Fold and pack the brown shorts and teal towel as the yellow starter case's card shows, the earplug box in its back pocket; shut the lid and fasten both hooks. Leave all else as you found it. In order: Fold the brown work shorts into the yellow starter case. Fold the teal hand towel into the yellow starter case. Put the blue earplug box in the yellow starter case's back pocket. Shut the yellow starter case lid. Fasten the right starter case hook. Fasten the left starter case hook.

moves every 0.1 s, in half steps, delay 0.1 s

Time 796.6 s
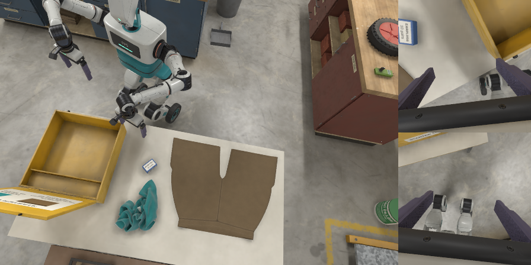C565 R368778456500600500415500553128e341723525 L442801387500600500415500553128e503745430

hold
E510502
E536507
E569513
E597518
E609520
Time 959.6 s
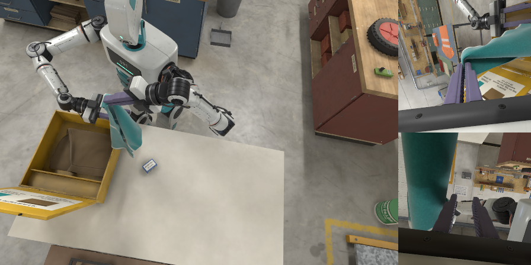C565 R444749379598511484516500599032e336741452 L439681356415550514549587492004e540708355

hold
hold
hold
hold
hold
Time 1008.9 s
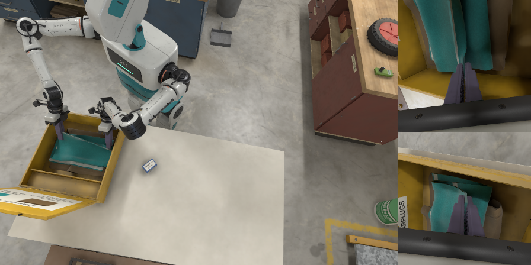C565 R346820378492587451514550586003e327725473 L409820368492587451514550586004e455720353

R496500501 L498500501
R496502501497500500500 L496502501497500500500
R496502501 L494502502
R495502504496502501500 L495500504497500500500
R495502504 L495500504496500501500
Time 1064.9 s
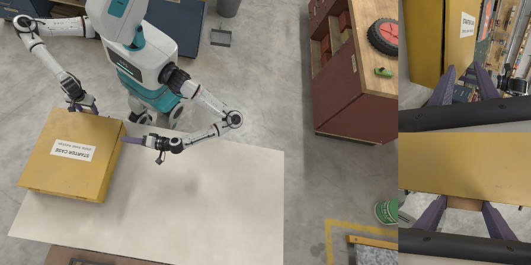C565 R381805411501600505401500516070e334712460 L435784365407530520466409478039e565758386

R504504499
R504504499499498498500
R504504499
R504504499
R504504499
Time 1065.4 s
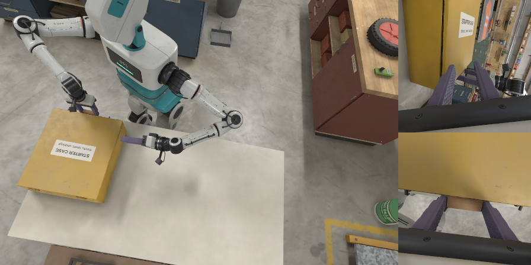C565 R381807411500600503401500516070e333713461 L435784365407530520466409478039e565758386

R504504499499498498500
R504504499
R504504499
R504504499
R504508499
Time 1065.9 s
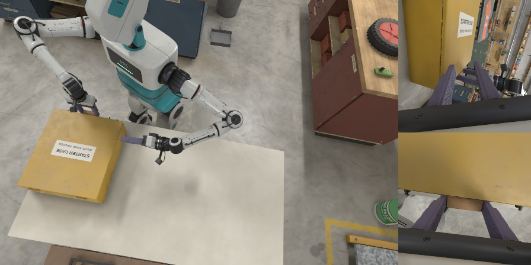C565 R381808411500600502401500516070e333714461 L435784365407530520466409478039e565758386

R504510499499498498500
R502500499
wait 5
R503500497499498498517
R505498496
hold
R503496497
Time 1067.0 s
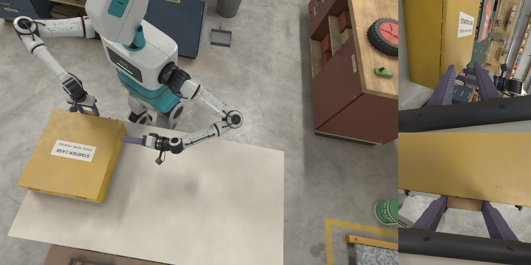C565 R381808411500600502401500516070e333714461 L435784365407530520466409478039e565758386

hold
hold
hold
hold
hold
R500482503498500501500
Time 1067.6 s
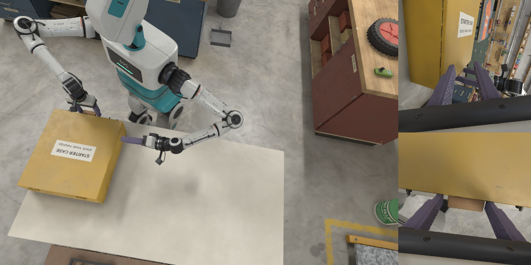C565 R381808410501600502401501516087e333714461 L435784365407530520466409478039e565758386

R499464508494500502500
R500458513494500502500
R499460511494502502500
R500476506
hold
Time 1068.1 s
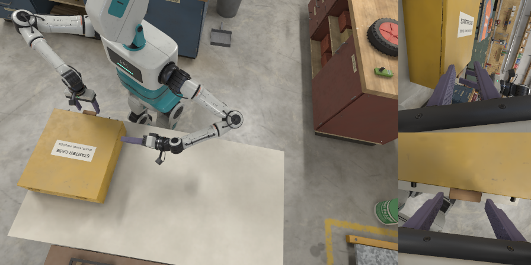C565 R381799412499600497401500516087e332710466 L435784365407530520466409478039e565758386

hold
R490500503499498498460
R477500507497500500460
R465502509493500501460
R457502511491500502460
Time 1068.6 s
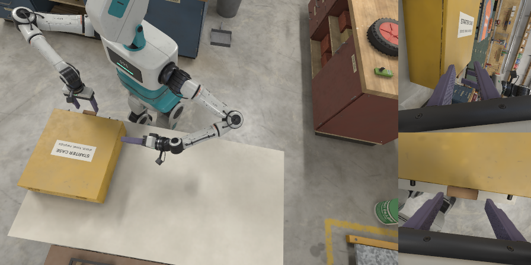C565 R379799413499600496401500516080e331710470 L435784365407530520466409478039e565758386

R449502515490500503473e487508564
R445506516489500502500e487510574
R445508513489500502500
R447508512489500502500
R450510509489500502500
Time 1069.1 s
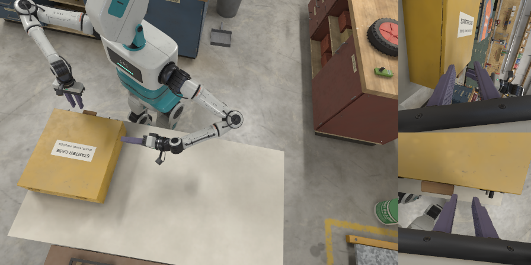C565 R365800417498599485401500516031e327714488 L435784365407530520466409478039e565758386

R453516509491500502500
R456526507494500502500
R460534506494500502500
R466540506
R471540506496500501500
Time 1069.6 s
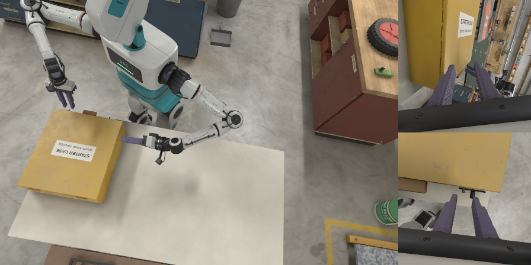C565 R352806419497597477401500516031e327720502 L435784365407530520466409478039e565758386

R479532503
R487522500
R494512500498500501500
hold
hold
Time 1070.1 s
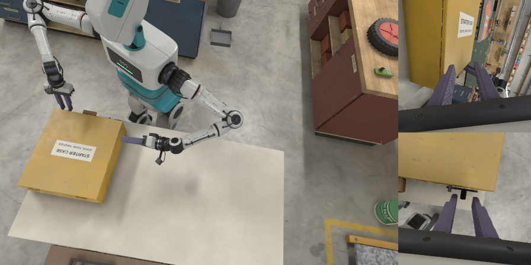C565 R347814420496597475401500515031e327724504 L435784365407530520466409478039e565758386

hold
R499502498
R500506497
R500510497
R500514494500502500500
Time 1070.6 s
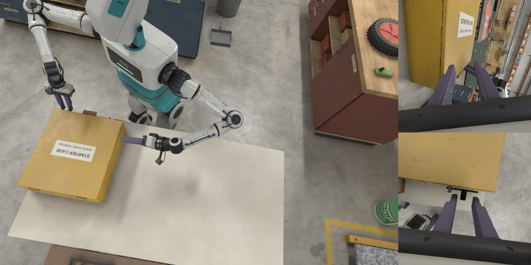C565 R347814419496597475401500515031e327724504 L435784365407530520466409478039e565758386

R500516494
R502518493e497496487
R501518492
R499518490
R500518494
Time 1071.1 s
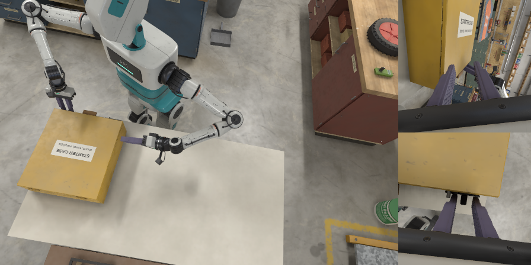C565 R347819417496597475401500516031e326724500 L435784365407530520466409478039e564758386

R499518493
R499514493
R500508494
hold
hold
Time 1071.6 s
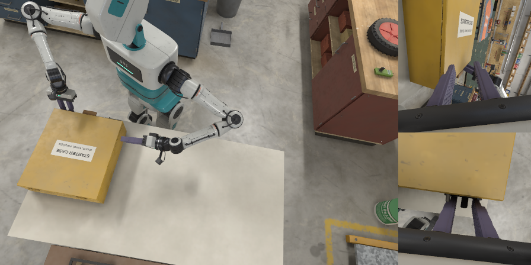C565 R347822417496597475401500516031e326726497 L435784365407530520466409478039e564758386

hold
R500500497500500500479
hold
hold
hold
hold
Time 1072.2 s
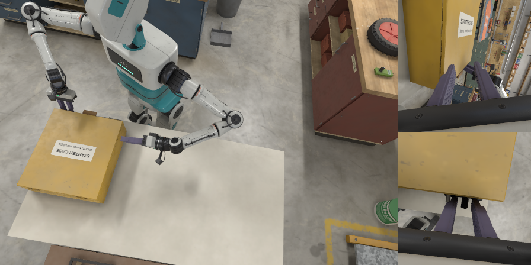C565 R348822416496597475401500516017e326726497 L435784365407530520466409478039e564758386

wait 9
R497496497
R497494497497500500500
R496490495
R495486497
R496482495
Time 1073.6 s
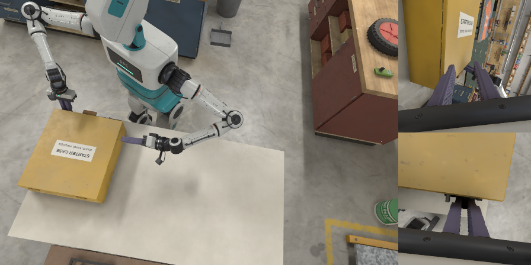C565 R347822416496597475401500516012e326726498 L435784365407530520466409478039e565758386

R496482495
R498484494
R498482494
R498482494
R499480493
